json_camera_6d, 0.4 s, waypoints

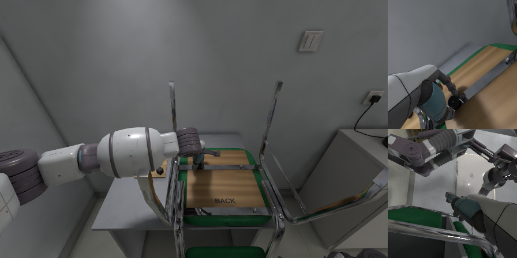R 320 450 584, -69 -6 72, -72 8 -69, 0, tips 83 118 98, 33 101 130, 7 105 137. L 18 161 747, 0 82 58, -14 57 -81, 11, tips 8 -37 153, 36 -82 155, 9 -55 87. Base. Head 0 35. Camera 1401, 0 -81 -58
{"right": {"position": [0.320, 0.450, 0.584], "rotation": [0.021, 0.995, 0.099, -0.720, 0.083, -0.689], "gripper": 0.000, "thumb": [0.083, 0.118, 0.098], "index": [0.033, 0.101, 0.130], "middle": [0.007, 0.105, 0.137]}, "left": {"position": [0.018, 0.161, 0.747], "rotation": [0.990, 0.078, -0.114, -0.138, 0.571, -0.809], "gripper": 0.011, "thumb": [0.008, -0.037, 0.153], "index": [0.036, -0.082, 0.155], "middle": [0.009, -0.055, 0.087]}, "base": [0.000, 0.000, 0.000], "head": [0.001, 0.619]}

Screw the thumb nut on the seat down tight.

{"right": {"position": [0.320, 0.450, 0.584], "rotation": [0.021, 0.995, 0.099, -0.720, 0.083, -0.689], "gripper": 0.000, "thumb": [0.084, 0.118, 0.099], "index": [0.033, 0.101, 0.130], "middle": [0.007, 0.105, 0.137]}, "left": {"position": [0.018, 0.161, 0.747], "rotation": [0.990, 0.078, -0.114, -0.139, 0.572, -0.809], "gripper": 0.000, "thumb": [0.023, -0.047, 0.150], "index": [0.025, -0.071, 0.152], "middle": [0.009, -0.055, 0.087]}, "base": [0.000, 0.000, 0.000], "head": [0.001, 0.619]}
